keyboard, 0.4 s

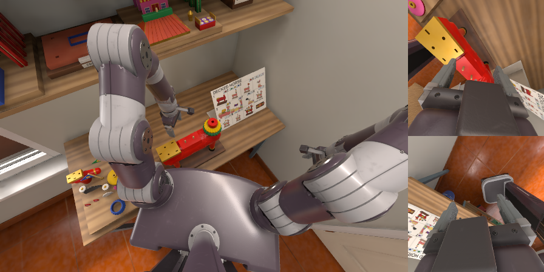R 440 651 182, 1 100 0, -20 0 -98, 94. L -141 657 392, 1 100 0, 25 0 97, 89. Base. Camera 973, 0 89 46, 100 0 0

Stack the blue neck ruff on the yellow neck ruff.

L> a88 f20 s29
